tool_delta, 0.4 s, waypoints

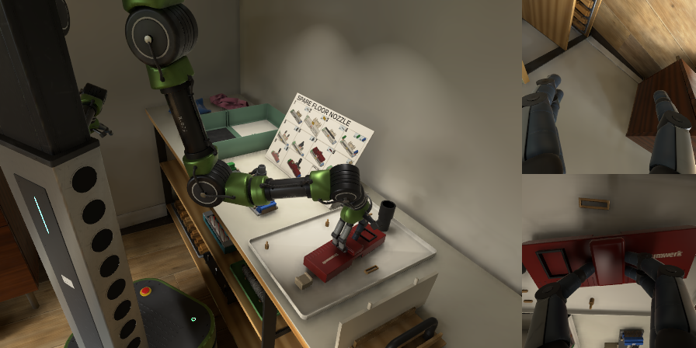R 265 689 740, -1 100 -1, -79 -2 -62, 38, tips 0 -27 144, 12 28 146, -12 28 146. L -667 676 1287, -13 88 46, -53 33 -78, 126, tips 0 75 145, 12 -74 147, -12 -74 147. Base. Camera 1529, 1 53 85, 100 -2 0

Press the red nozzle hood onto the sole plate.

R444508430500500478486t500521493i500482495m500481495 L500500500500500500500 B500500500
